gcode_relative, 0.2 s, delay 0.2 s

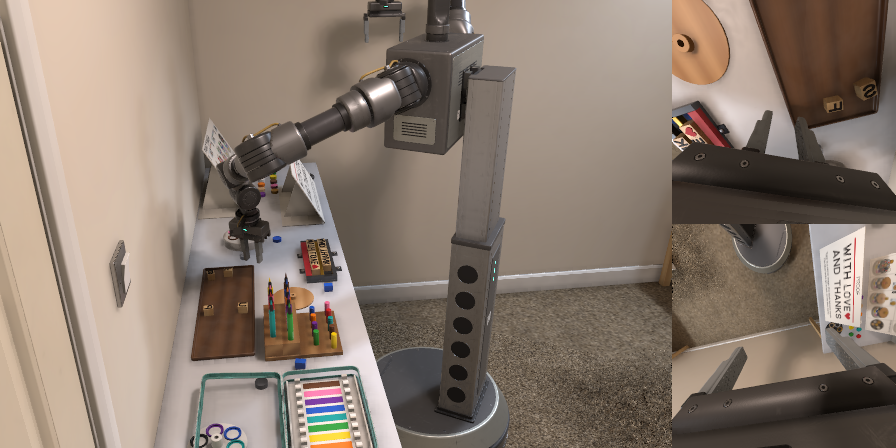R 343 -352 1389, 0 0 -100, 84 54 0, 110. L 462 365 854, 0 -8 -100, 100 3 0, 33. Base. Camera -449 1698 1706, 39 -82 -42, -90 -43 -1

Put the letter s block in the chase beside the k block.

T2 G91 G1 X13.2 Y6.5 Z-1.3 A-0.3 B-0.1 C15.3 S32.7
